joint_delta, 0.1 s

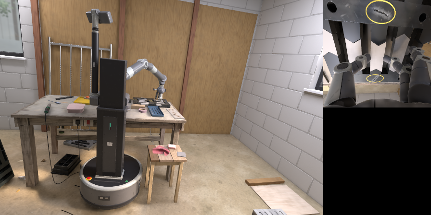R joints 32 59 -10 62 -5 68 -73, 647 -418 51, 6 3 -100, 98 18 7, 32, tips 0 -29 176, 30 95 177, 0 27 178, -30 95 176. Torso joints 717. Base. Camera -1557 -324 600, 96 -6 -28, -3 -99 11

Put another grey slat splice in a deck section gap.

R502509501492499504499485t500512497i500500500m500484495r500500500 B500500500
